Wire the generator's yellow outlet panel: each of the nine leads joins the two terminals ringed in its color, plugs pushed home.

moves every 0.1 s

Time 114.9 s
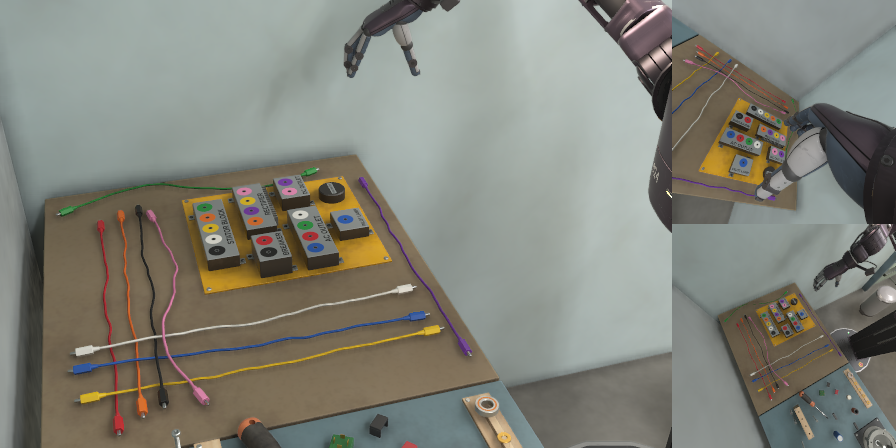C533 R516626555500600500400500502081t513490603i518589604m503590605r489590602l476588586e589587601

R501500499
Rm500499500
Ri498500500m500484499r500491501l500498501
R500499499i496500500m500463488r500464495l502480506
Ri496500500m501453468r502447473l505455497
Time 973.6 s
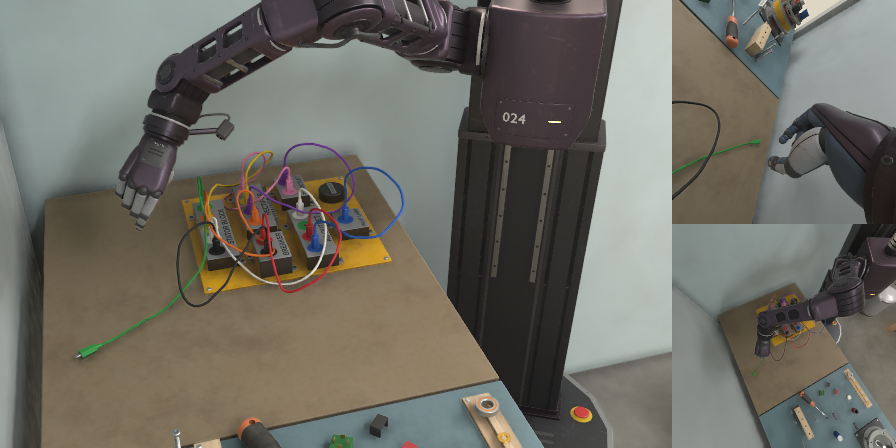C533 R427660503462592507491503400011t513522604i513556605m505536562r491534555l482533550e500585513

R487507487501483512500
R486509488500483513500e486515502
R486513487499484513500e485519501
R486521487498484512500e485531497
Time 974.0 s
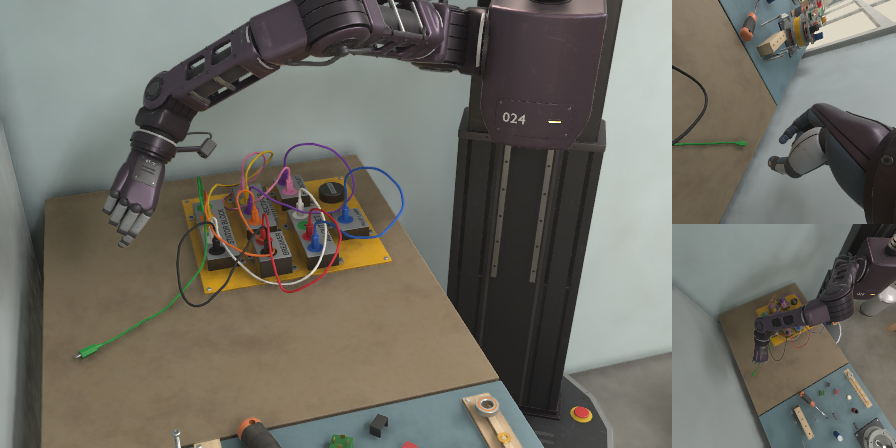C533 R422663498448586499510504401011t513522604i513556605m505536562r491534555l482533550e496591513

R486528487498484512500e486545493
R485534487497484512500e485553495
R485537487497483512500e482552502
R484538487496483512500e483557506
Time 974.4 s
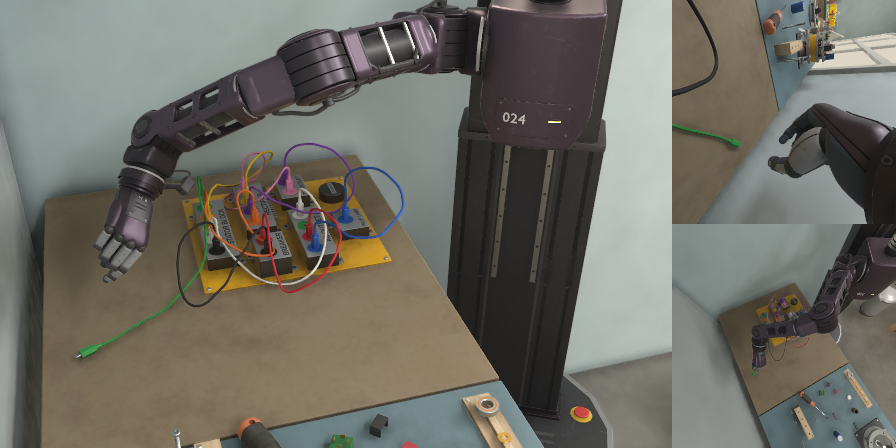C533 R415676491437575482533505406011t513522604i513556605m505536562r491534555l482533550e490609511

R484537488495484511500
R486536489495485510500e489568514
R488531490495487509500e490562519
R493523493496490506500e493546518
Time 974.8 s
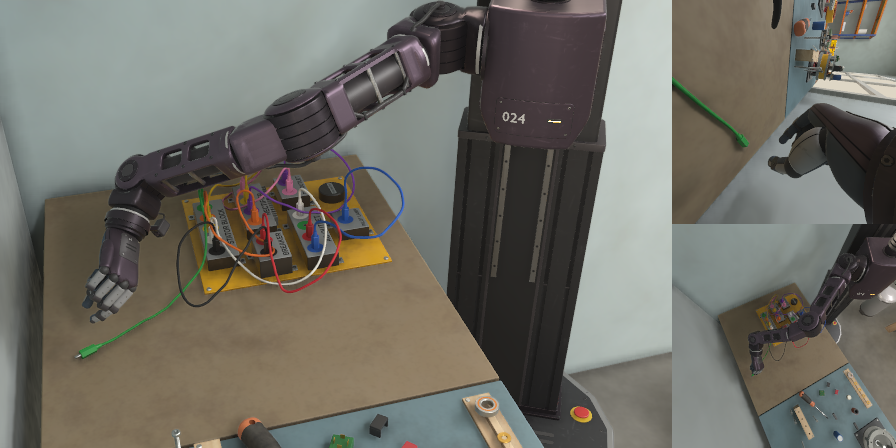C533 R408689486433565465551506414011t513522604i513556605m505536562r491534555l482533550e485632516

R496513496497494504500e493525515
R499506499
hold
R501499500
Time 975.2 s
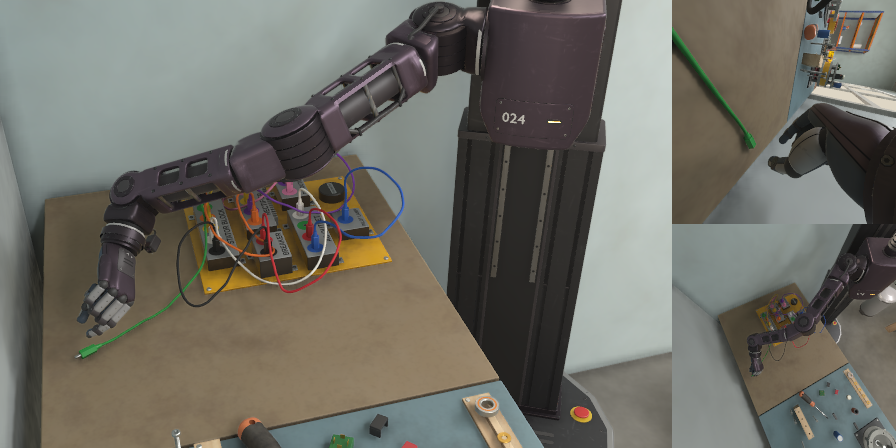C533 R407693485433562460555505417011t513522604i513556605m505536562r491534555l482533550e484639519

hold
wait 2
R501503501
R501509501
R501518502
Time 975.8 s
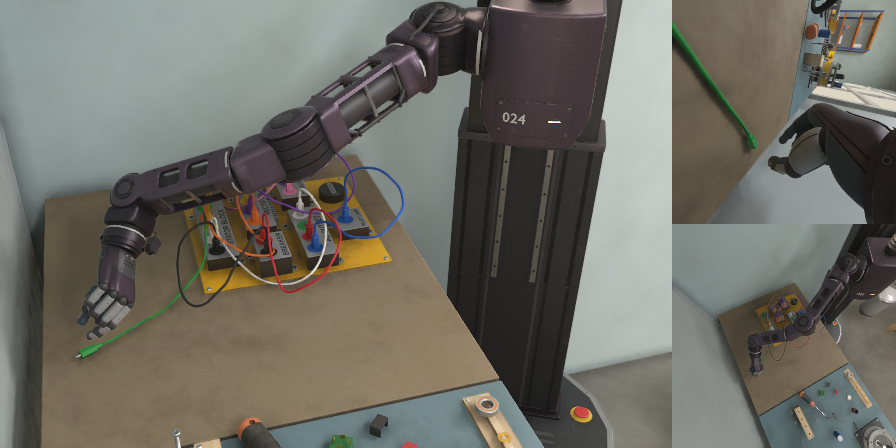C533 R407695485432562460555505417011t513522604i513556605m505536562r491534555l482533550e484640520

R500523502499499501500
R500522502
R501516501
R502509501500500500500
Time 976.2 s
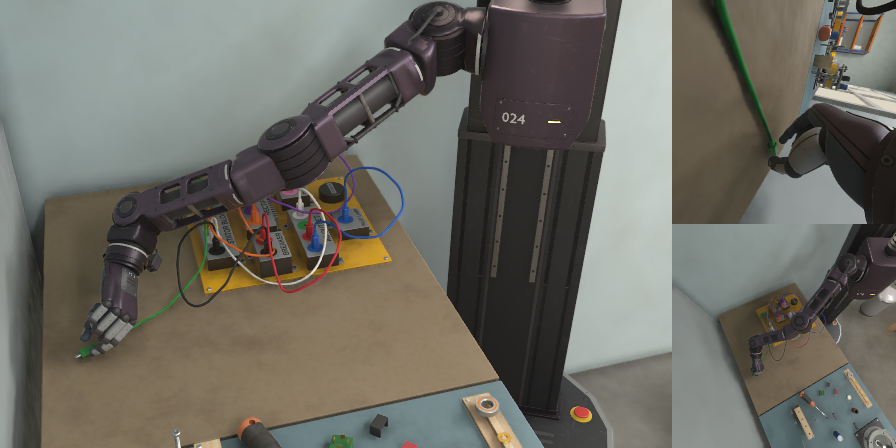C533 R407703485432561458556505417011t513522604i513556605m505536562r491534555l482533550e482646525

R502505501
hold
hold
hold
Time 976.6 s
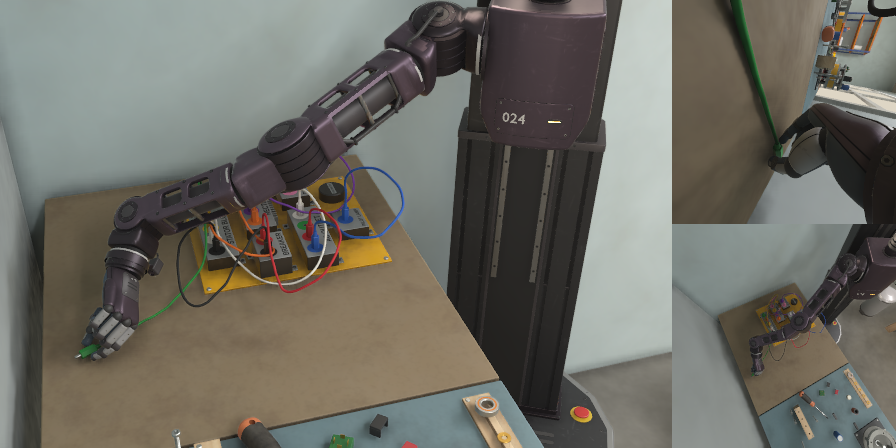C533 R407704485432561459556505417011t513522604i513557605m505536562r491534555l482533550e482647526

R501500501t500504500i500496500e500505503
R501501500e500507504
Rt500504500i501495500
Rt500504500i501494500
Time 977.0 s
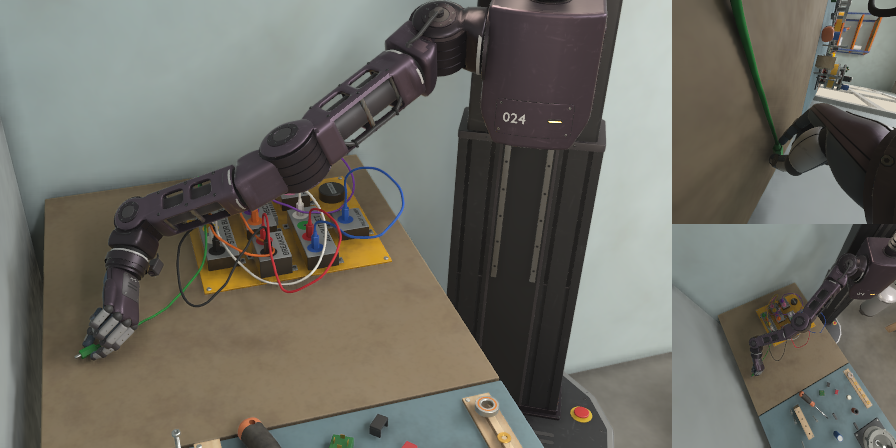C533 R407704485433561458556505417007t513526604i512555605m505536562r491534555l482533550e482648526

Rt500504500i501494500
Rt500504500i501493500
Rt500502500i501492499
Rt500505498i501490497
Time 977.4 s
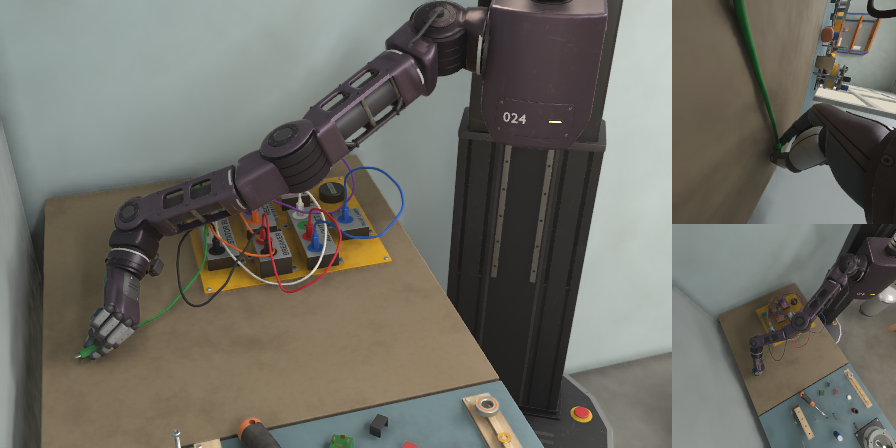C533 R407704485433561458556505417003t513529605i513552607m505536562r491534555l482533550e482648526

Rt502516494i504480492m500500498r500500498l500501498
Rt503526487i506472485m500500497l501500498
R500502502t503527487i506470484r500500497l501500498
Rt503527487i505470484m500500497l501500498
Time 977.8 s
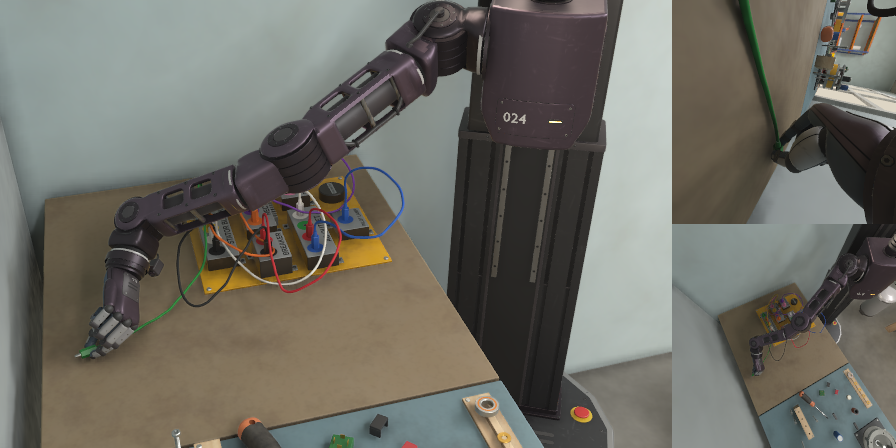C533 R407704485433561458556505417000t513531604i513549606m505536560r491534553l482533548e482648526

Rt503526487i506471484r500500498
Rm500500497r500500498l500500498
R500500502t503525488i506472485r500500498l500500498
R500498502
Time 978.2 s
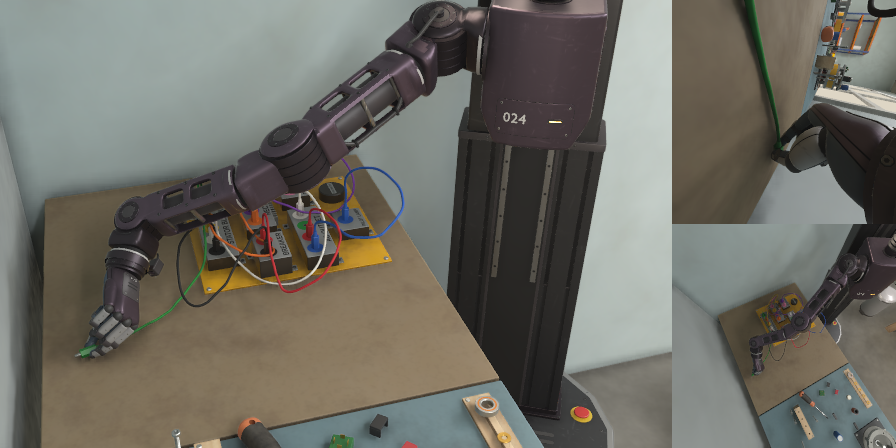C533 R407704485433561458556505417000t513531604i513550606m505536557r492533551l482533545e482648526

R500494501t503523489i506473486m500500497r500500498l500501498
R501490501t502523489r500501498
R502487500t500516494i504480492
R502489500t498510497i502487496m500501498r500501498l500501499
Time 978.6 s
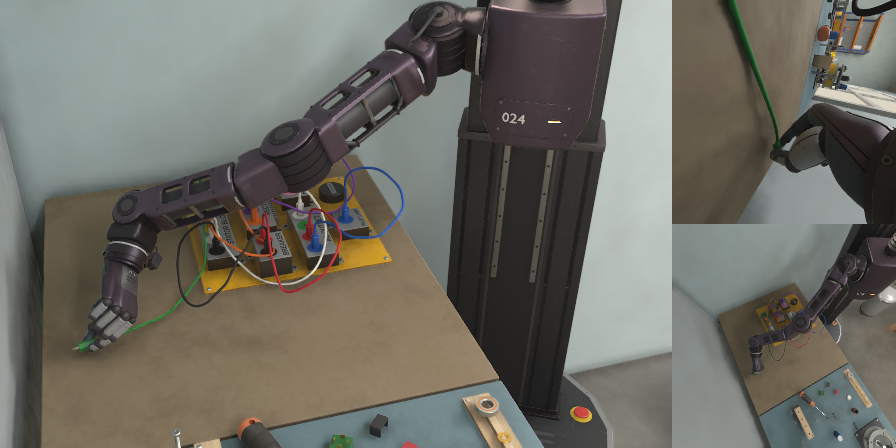C533 R407701485432561459556505417000t515530604i513549606m505537554r492534548l482534544e483647524

R501493500
Ri502488495r500501499
hold
hold
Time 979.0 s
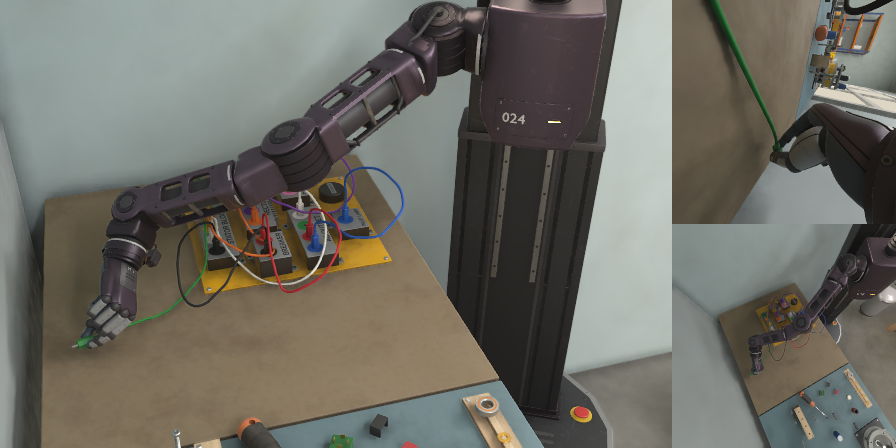C533 R406700485432561459556505417002t513529605i513549605m505538553r492535547l482535543e483646523

hold
R502496502500501500500
R502492505501502499500i502490497r500501499
R502484510502504497500
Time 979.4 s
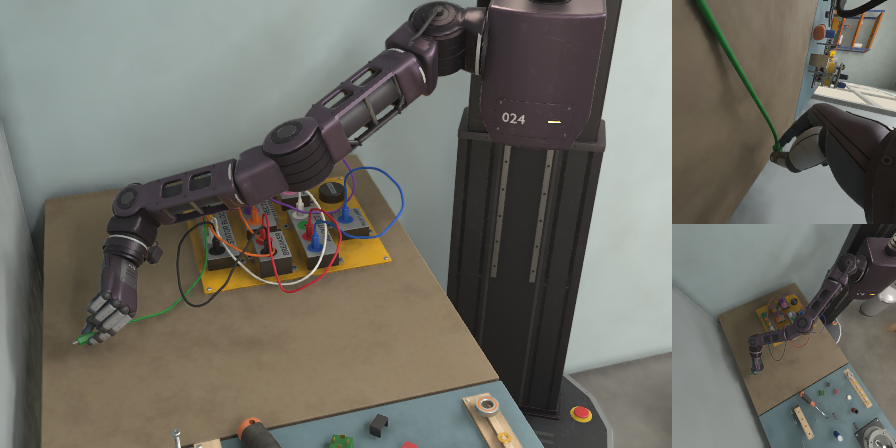C533 R407699486432562460555505416002t513529605i513549605m505538553r492535547l482535543e484645522

R501478516503506496500
R502473521503508494500t500511496
R502471524504510492500t501510496e503477488
R503471527505512490500t501511496i502487496e501469489
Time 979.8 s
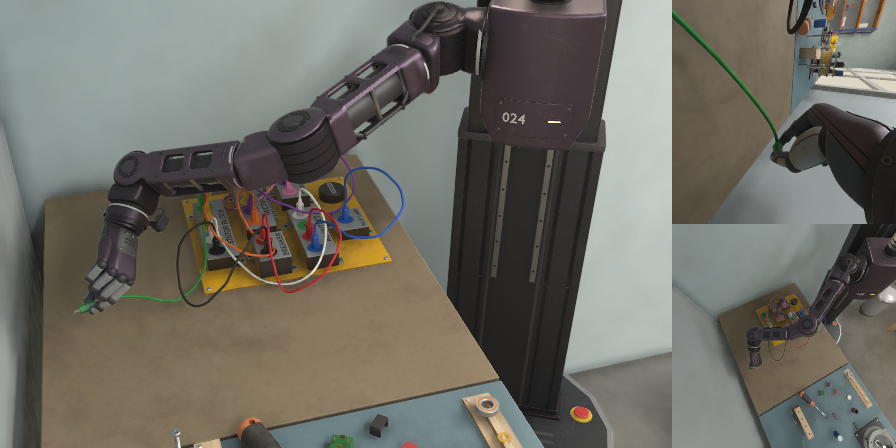C533 R407689495434569471545505411001t513530604i514550606m505538553r492536547l482535543e486639517

R503473528505513488500t501513495i502485494e498465493
R504476530505514487500t501515494i502483493e495464497
R504477530504514486500t501518493i502481492e494464501
R504477531504515486500t502520492i504480492e492463504
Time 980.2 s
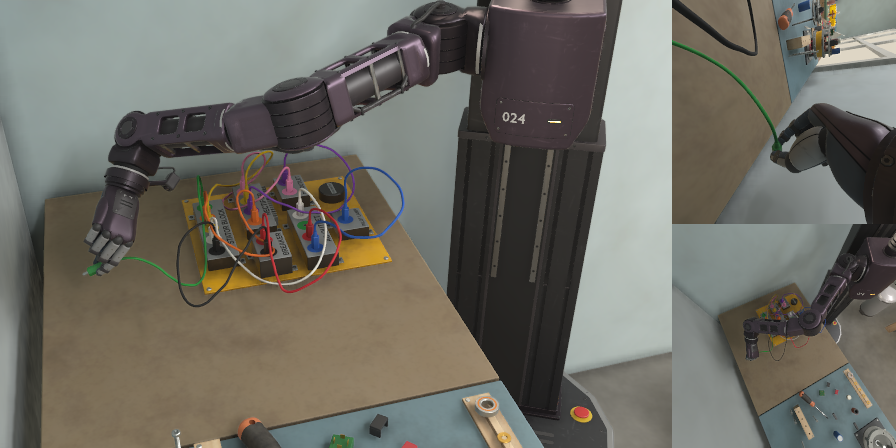C533 R409680506444581487528504404000t513530604i520548606m505537553r492536547l482535543e485625515

R504477530503515485500t502522491i501478490
R504478530503514485500t505519492i498480490e490461513
R504478530502514485500t505517493i502482492e487457519
R504478530501514485500t504516494i503485494e488456523
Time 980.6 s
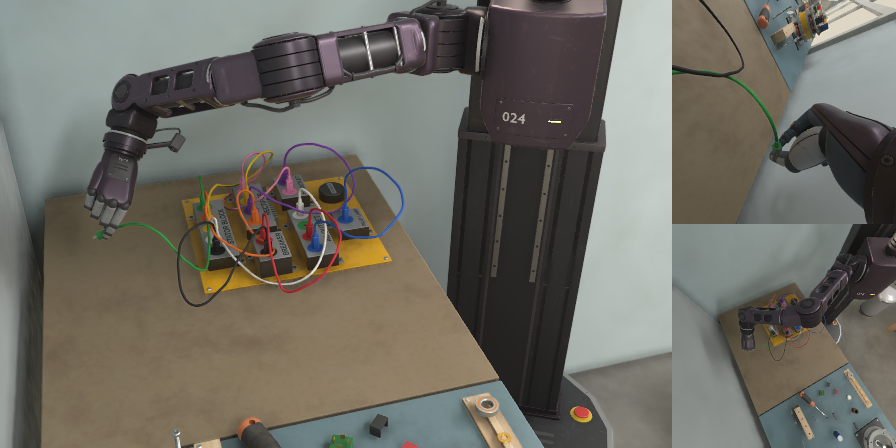C533 R410672518459591499510503401000t515530604i515549606m505537553r492536547l482535543e482610519

R506478530501514485500t501513495i502487495e490463523
R510480528500514485500t499511497i499489496e492466523
R514482526499514485500e495468522
R520486523498514485500t500510497i501490497e498469521
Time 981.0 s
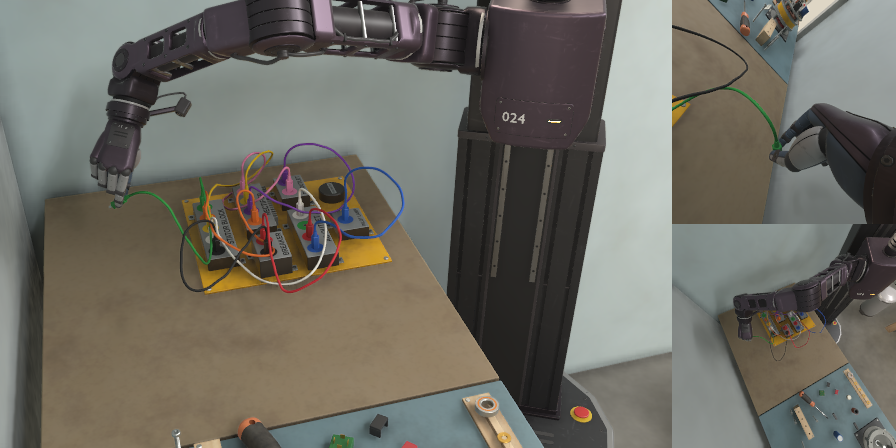C533 R415665529479598504492502400001t515530605i513549606m505537553r492536547l482535543e479596527

R524488522498514485500e500468522
R527489520497514485500t500511496i502488496e501468524
R529489520496514484500t500513495i502486495e502469526
R529490520496513485500t500511496i501488496e502472528
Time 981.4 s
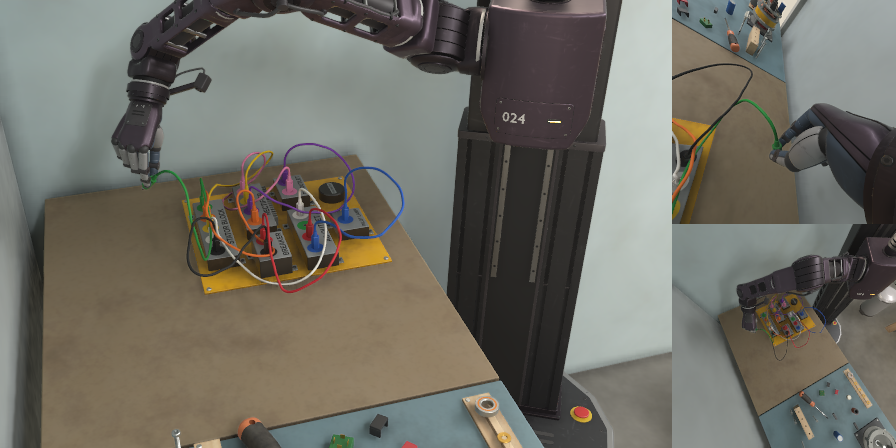C533 R425661537500600501474501404001t515530604i514550606m505537553r492536547l482535543e480583536

R528490520495513485500t500513495i502486494e502476526
R528491520494513485500t500515494i503484493e502478528
R529491520494513485500t500510496i502489496e502482526
R529491520493513486500
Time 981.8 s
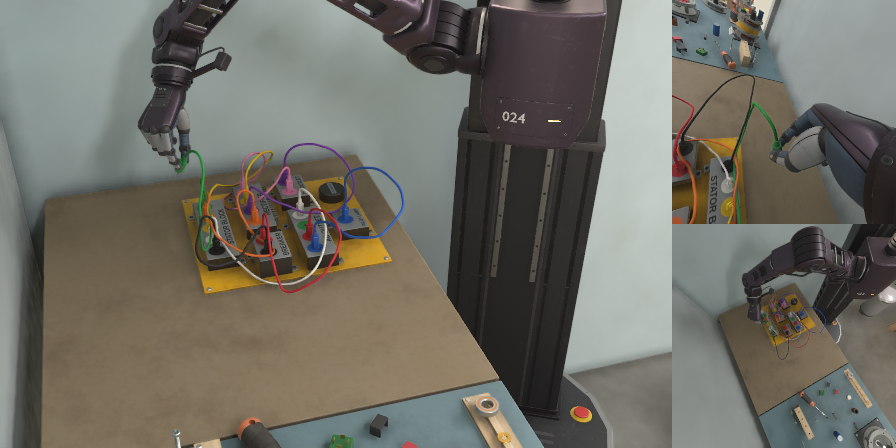C533 R437658544518598491457500410001t515530604i514549606m505537553r492536547l482535543e481573547

R530491520493513487500t499510497
R532494519492514487500t499511496e503487525
R536499517492513487500t499513495i502486495e503488529
R542505515491513487500t500511496i502488496e500492527
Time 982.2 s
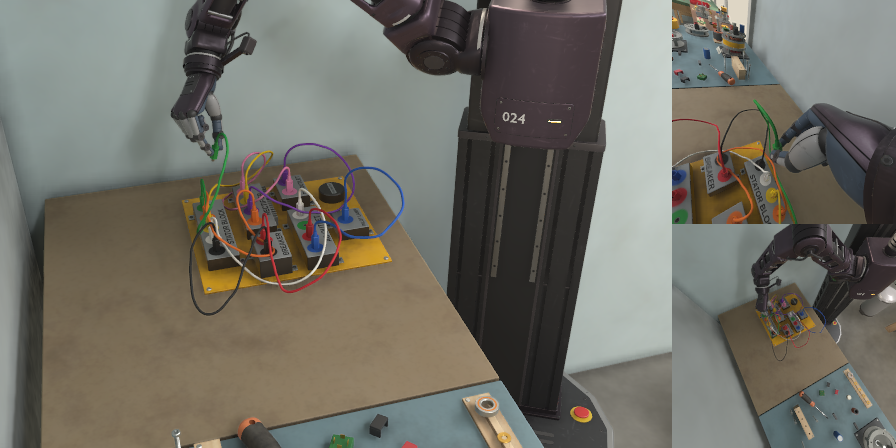C533 R450656551532592476441499419001t514530604i513550606m505537553r492536547l482535543e483568556

R547510514490513487500t500510497i502489497e498498522
R550514512490513488500e494503522
R549516511490512489500t500512496i502487495
R543520509492510491500t500514495i502484494
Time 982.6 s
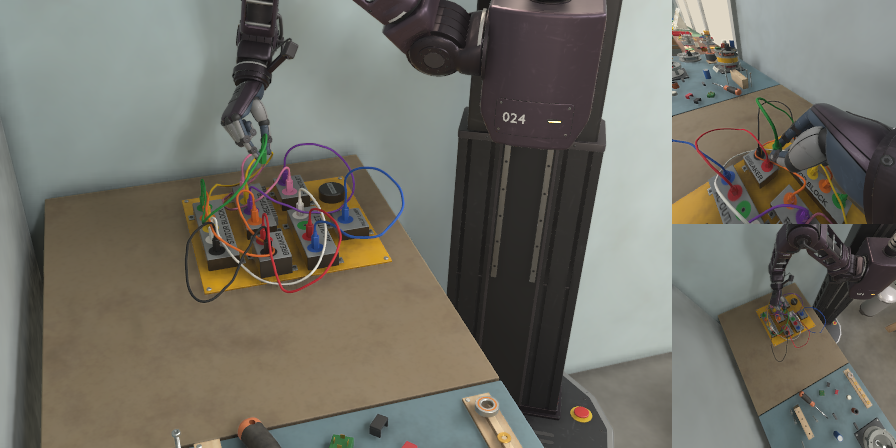C533 R469661555539582458428499431001t514530604i513549606m505537553r492536547l482535543e481568564

R536524507494508493500t500516494i503483493
R527530505496505495500t500514495i503485494e477530517
R520534504498503497500t499510497i502490497e476535515
R515534503499501499500
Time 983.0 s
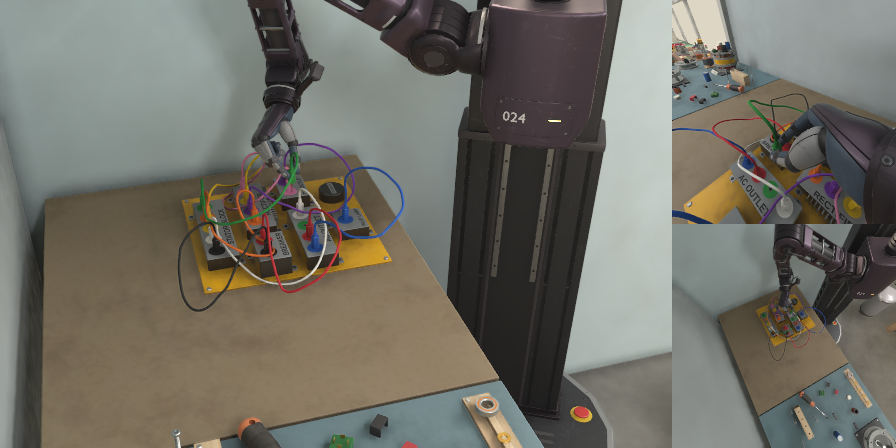C533 R478673557541577451423500436001t514530604i514549606m505537553r492536547l482535543e473578572

R513530502i501490496
R510522501500500500500i501489496
R506513501
R503506500
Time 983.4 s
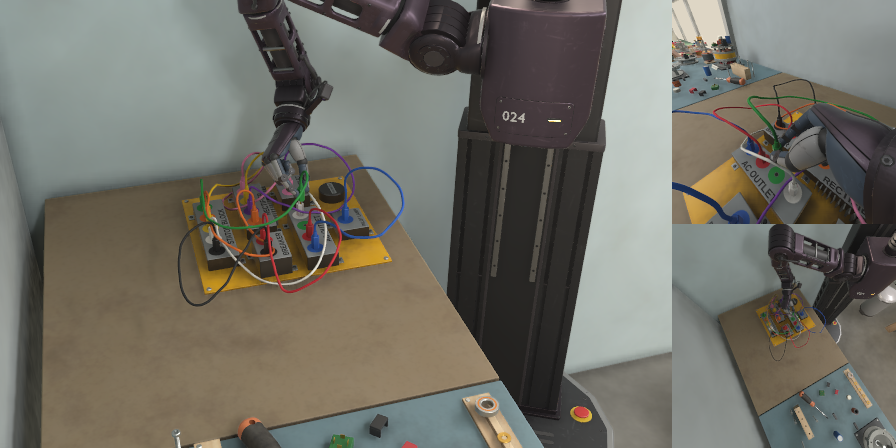C533 R481681558541577451423500436001t514530604i513549606m505537553r492536547l482535543e469587576

hold
hold
Rt500510497i502488496
hold
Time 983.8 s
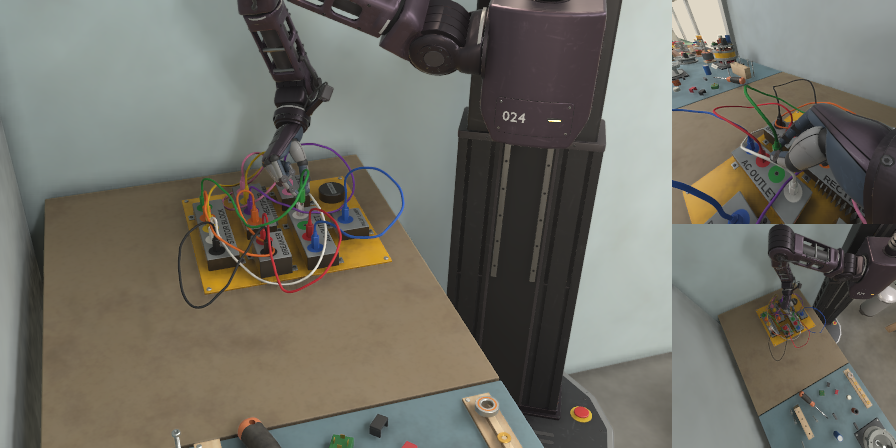C533 R482681558541577451423500436001t514530604i513549606m505537553r492536547l482535543e469588577

hold
hold
R500500498
hold
hold
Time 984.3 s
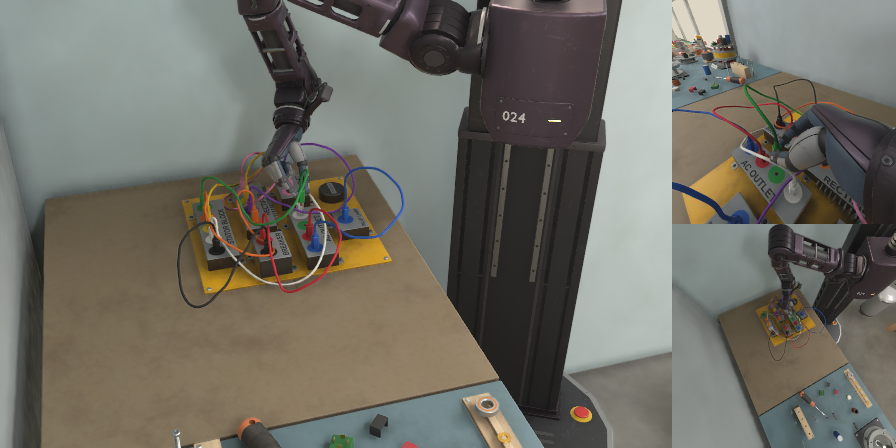C533 R481681557541577451423500436001t514529605i513549606m505537553r492536547l482535543e469588576

hold
R501503499
R501507500500501499500
R500512500
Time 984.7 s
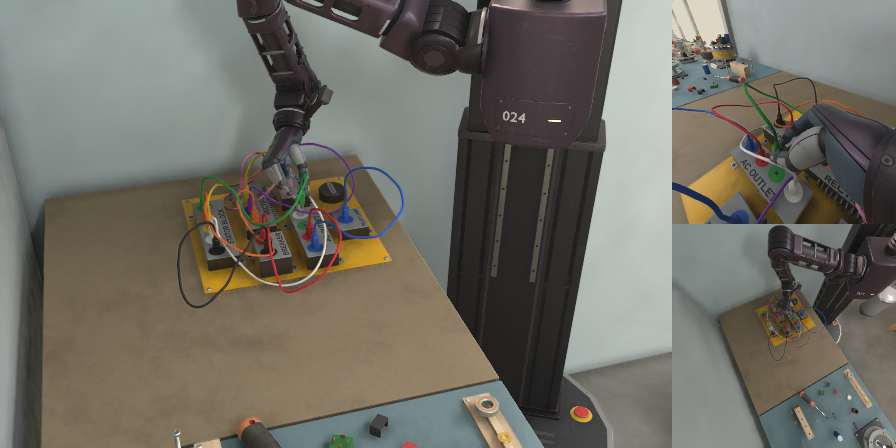C533 R481683557541577451423500436001t514529605i513549606m505537553r492536547l482535543e468589577

R500515500e494515501
R501515500501500499500e494516498
R503514500e495514499
R503510500e497511502
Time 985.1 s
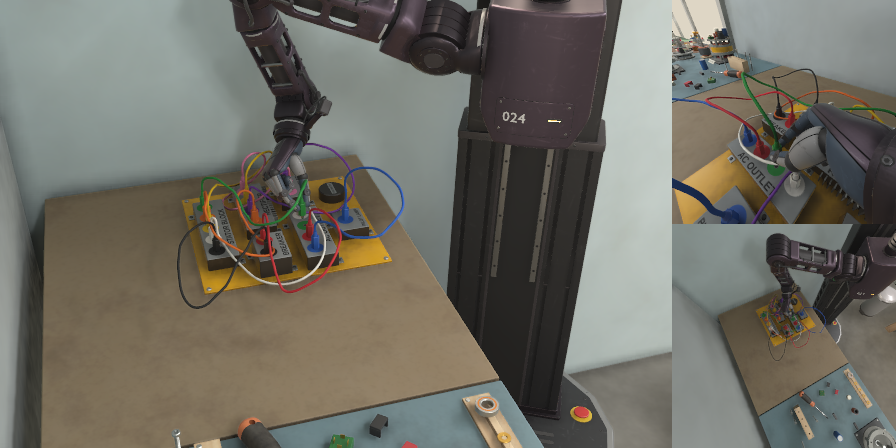C533 R482688557542576451423502436001t514529605i513549606m505537553r492536547l482535543e466595577

R504509500
R503506500501500500500
R502504500t499513496i502486495
Rt500515495i503484494
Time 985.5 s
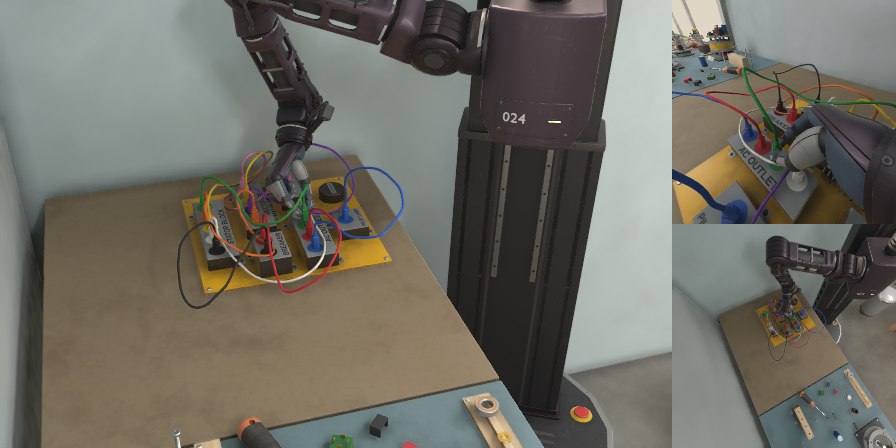C533 R482690558542577452423502436001t515529605i513549606m505537553r492536547l482535543e466597578

R501501500t500517493i503482492
Rt500520492i504480491
Rt500521491i501477490
Rt501522490i498477489
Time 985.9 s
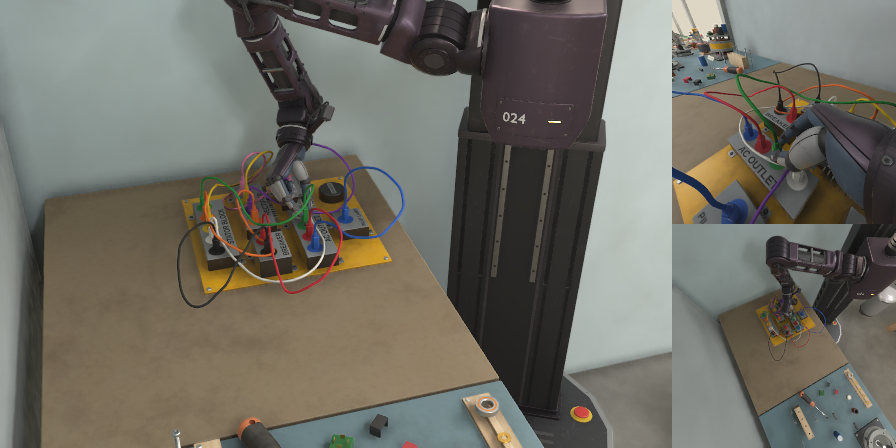C533 R483691558542577452423502437000t514530604i514548606m505537553r492536547l482535543e466597578

hold
hold
hold
Rt501520492i502479490
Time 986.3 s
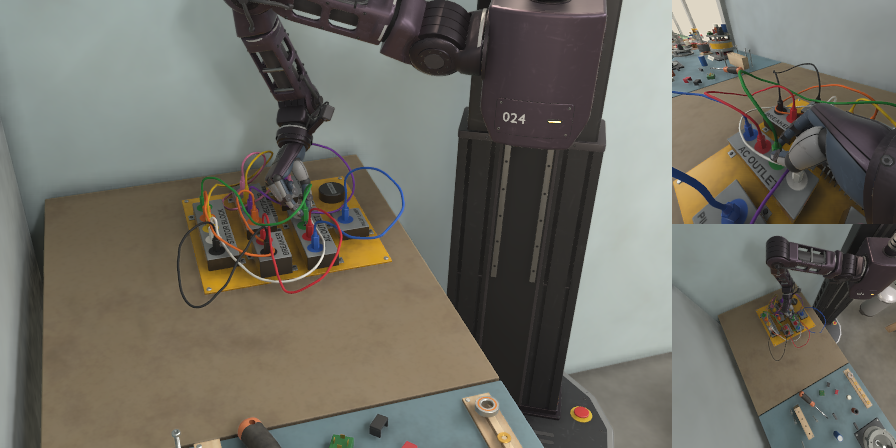C533 R482691558542577452423502437000t514530604i515548606m505537553r492536547l482535543e466597578

Rt501518493i502481491
Rt501516494i502482492
Rt500515494i501483493
Rt500515495i503484494
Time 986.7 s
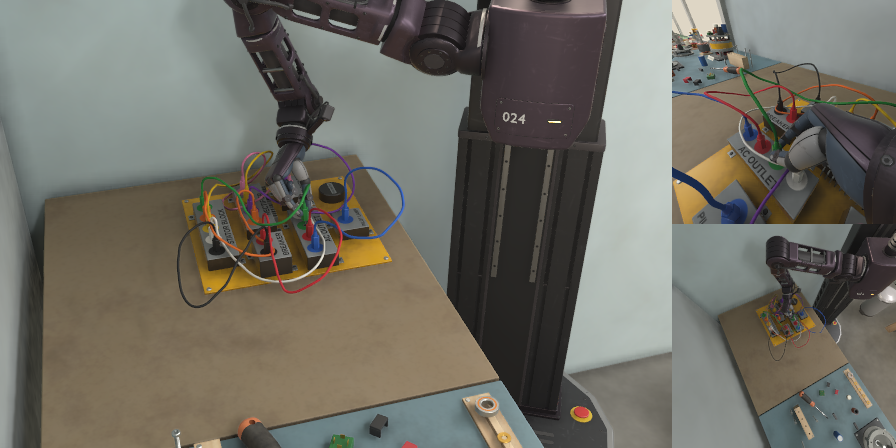C533 R482691558542577452423502436001t514529604i513548606m505537553r492536547l482535543e465597578

Ri503485494
Rt500514495
Ri502485494
Rt500512496i501487495
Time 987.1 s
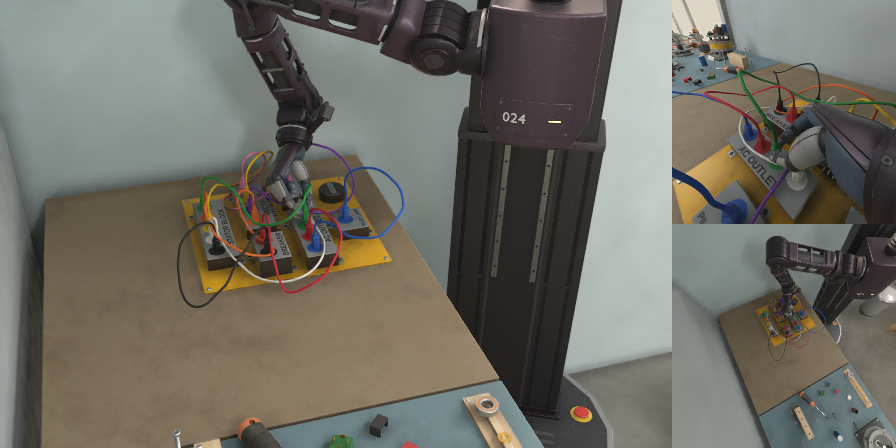C533 R482691558542577452423502436001t514529605i515548606m505537553r492536547l482535543e465597578

Rt499507498i500492498m500500501r500500501
R500500500m500500502l500500501
R500501500r500499502
R500502500t499508498i501491497
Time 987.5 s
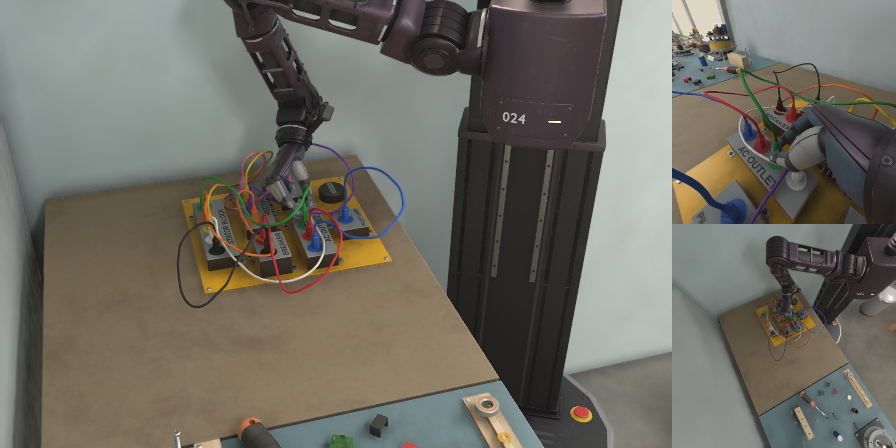C533 R482691558542577452423502436002t514529605i513549606m505537554r492536548l482535544e465597578

R500503500t499509498i501490497m500500501l501499501
R500503500t500511497i502489496l501500500
R501504500t499513496i502488496m500500499r499501499
R501504499t499514495i502486495
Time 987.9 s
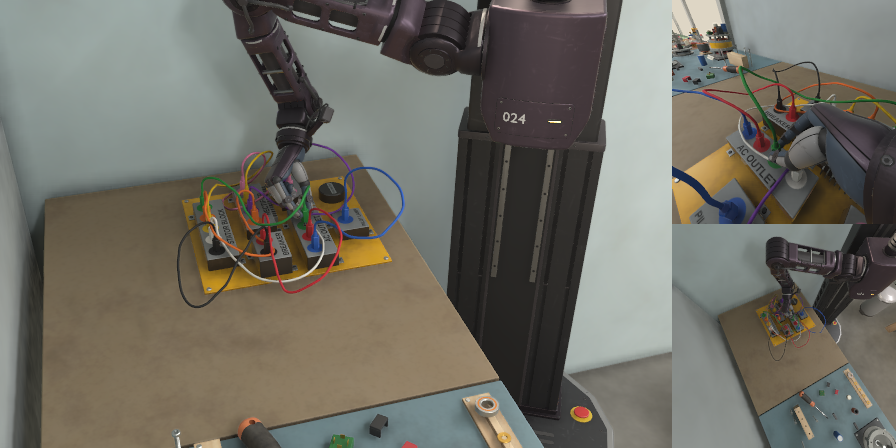C533 R482692558542577452423502437001t515529605i513548606m505537554r491536548l482535544e465598579

R501504499t499515495i502485495l500500499
Rt499516494i503484493m500500499
R501503500r500500499l500500499
hold
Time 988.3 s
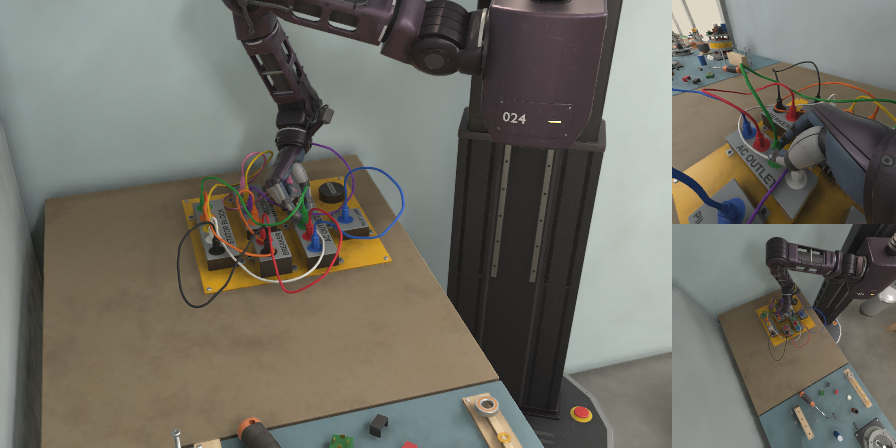C533 R482692558542577451423502436001t516530605i513548606m505538553r491536548l482535543e465598579

hold
hold
R501502499500494499500t498518494i503481493
R500503499500489499500t499521491i504477490
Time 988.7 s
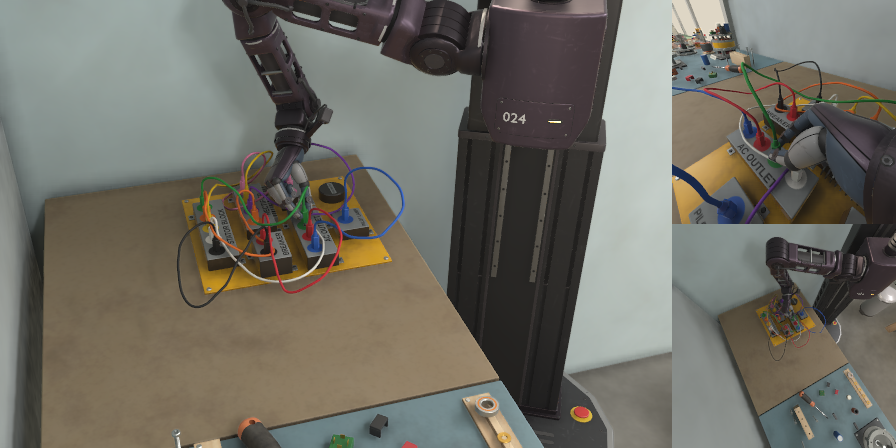C533 R482692558545576453426502433000t516530605i516549606m505537553r491536547l482535543e465598579

R500503500500495500500t499522491i503476489
R501502501500506500500
R503502502500514500500
R504502502500516500500
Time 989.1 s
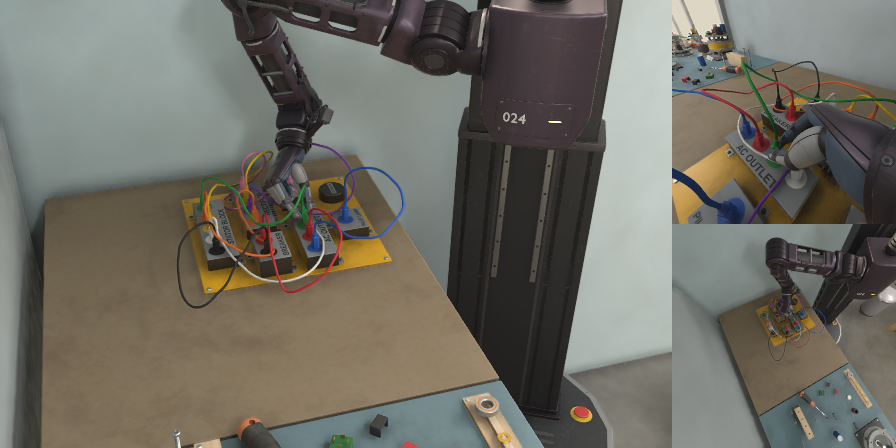C533 R482692558541576450421502439000t516530605i514548606m505537553r491536547l482535543e465599579

R504503502501517500500
R504503501501515500500
R503503500501505500500
R502502499500494499500
